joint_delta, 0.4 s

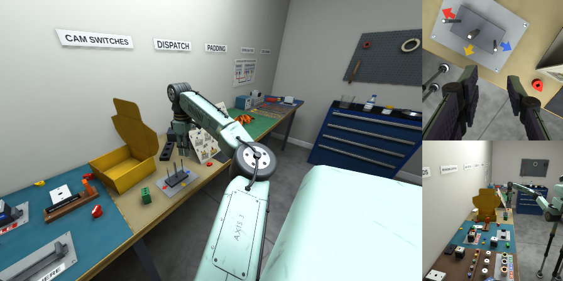R joints 80 106 -76 71 102 -108 -34, 653 -398 167, 0 0 -100, 47 -88 -1, 34. Torso joints 618. Base. Camera 215 -68 522, 57 -65 -50, -75 -66 0

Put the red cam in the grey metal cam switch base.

R470457458305418530278500 B500500500
